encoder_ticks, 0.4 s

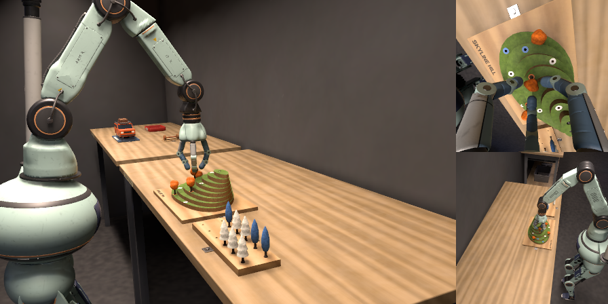R joints 0 20 119 0 34 49, 412 -2 96, 0 0 -100, 66 -75 0, 35, tips 0 -26 147, 22 12 147, -22 13 147. Torso joints 305. Base. Camera 0 -1280 397, 38 91 -19, 92 -39 -4
2051,2281,3406,2050,2440,2600,35,0,-26,147,22,12,147,-22,13,147,305,0,0,2048

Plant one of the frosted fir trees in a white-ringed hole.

2141,2254,3399,2066,2474,2431,26,0,-23,146,18,11,146,-18,10,146,305,0,0,2048
